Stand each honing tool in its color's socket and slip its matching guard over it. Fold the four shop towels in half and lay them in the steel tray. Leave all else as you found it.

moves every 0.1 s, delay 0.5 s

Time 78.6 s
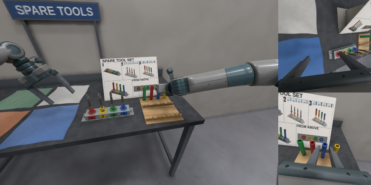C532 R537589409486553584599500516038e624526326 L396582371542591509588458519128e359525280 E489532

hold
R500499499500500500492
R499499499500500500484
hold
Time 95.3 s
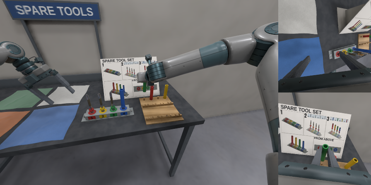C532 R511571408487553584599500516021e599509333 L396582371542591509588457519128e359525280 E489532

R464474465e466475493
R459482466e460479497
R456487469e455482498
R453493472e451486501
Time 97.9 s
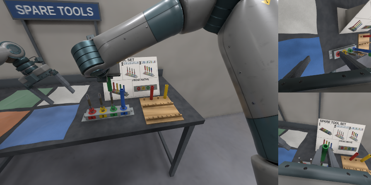C532 R463552375487553584599500516021e552486325 L397582371542590509588457519128e359525280 E489532

R501506499
R501507499
R502507499
R502507499
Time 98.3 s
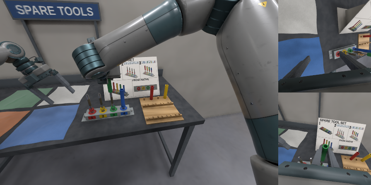C532 R463554375487553583599500516021e551487326 L397582371542590509588457519128e359525280 E489532

R501506499
R501506499
R501506499
R501506499
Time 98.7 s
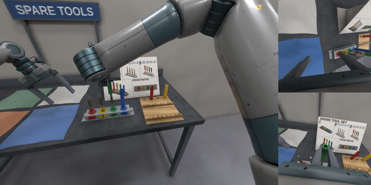C532 R463556375487553584599500516021e551488327 L397582371542590509588457519128e359525280 E489532

R501506499
R501507499
R502507499
R502507499
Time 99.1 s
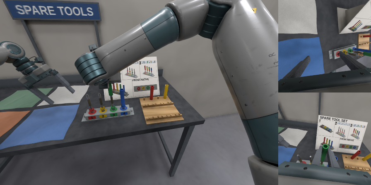C532 R463559375487553584599500516021e550489328 L397582371542590509588457519128e359525280 E489532

R502506499
R501506499
R501506499
R501507499
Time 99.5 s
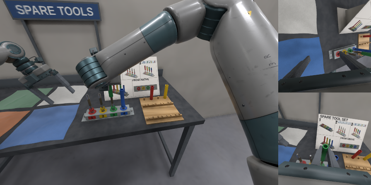C532 R463561375487553584599500516021e549490328 L397582371542590509588457519128e359525280 E489532

R501507499
R502507499e496503502
R502506499
R501506499
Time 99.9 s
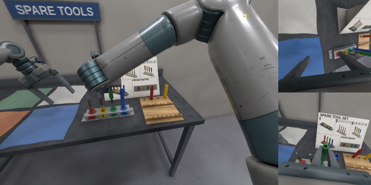C532 R463564375487553584599500516021e549491329 L397582371542590509588457519128e359525280 E489532

R501506499
R501506499
R501506499
R501506499
